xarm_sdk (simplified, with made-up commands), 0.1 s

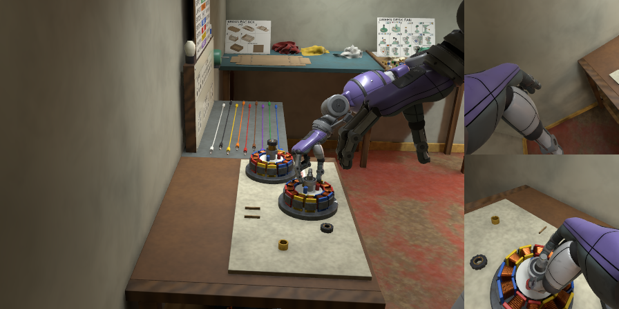R 420 -323 101, -10 36 -93, 97 25 -1, 23, tips 15 20 125, 15 71 126, 6 45 63, -10 43 55. L 420 242 415, 0 0 -100, -100 0 0, 96, tips 15 12 123, 21 -106 124, 4 -106 125, -13 -107 122. Base. Camera 645 870 684, 0 -92 -39, -100 0 1
right.set_servo_cartesian([419.7, -323.2, 101.2, -179.4, -21.7, 104.3])
right.set_gripper_position(205)
right.move_thumb(14.9, 19.9, 124.8)
right.move_index(14.9, 71.5, 125.8)
right.move_middle(6.3, 44.7, 63.1)
right.move_ring(-10.4, 42.8, 55.4)
left.set_servo_cartesian([419.9, 242.3, 414.6, -180.0, -0.1, -90.1])
left.set_gripper_position(850)
left.move_thumb(15.1, 12.0, 123.1)
left.move_index(21.1, -105.7, 124.2)
left.move_middle(4.0, -106.2, 125.3)
left.move_ring(-12.5, -106.9, 121.5)
base.move(0.0, 0.0, 0.0)

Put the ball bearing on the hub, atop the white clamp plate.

right.set_servo_cartesian([419.6, -323.3, 105.2, -179.3, -21.7, 104.3])
right.set_gripper_position(223)
right.move_thumb(13.9, 17.9, 124.8)
right.move_index(14.9, 73.5, 125.8)
right.move_middle(6.3, 44.8, 63.1)
right.move_ring(-10.7, 42.0, 56.1)
left.set_servo_cartesian([420.1, 242.2, 414.5, -180.0, -0.1, -90.1])
base.move(0.0, -0.1, 0.0)
